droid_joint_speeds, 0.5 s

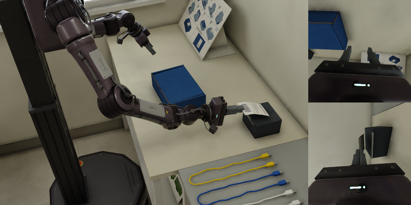R joints 19 36 -61 62 40 -1 -31, 636 -315 128, 99 -1 -14, -14 0 -99, 0. L joints -28 -5 -8 123 21 -64 -18, 411 194 156, 50 0 -87, 0 100 0, 50. Torso joints 859. Base. Camera 113 -1299 1099, 14 75 -64, 97 -25 -8

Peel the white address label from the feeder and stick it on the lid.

[-0.13, 0.12, -0.03, 0.43, 0.12, -0.21, -0.17, 1.00, 0.17, 0.14, -0.11, -0.12, -0.17, -0.13, 0.14, 1.00, 0.000, 0.000, 0.000, 0.000]
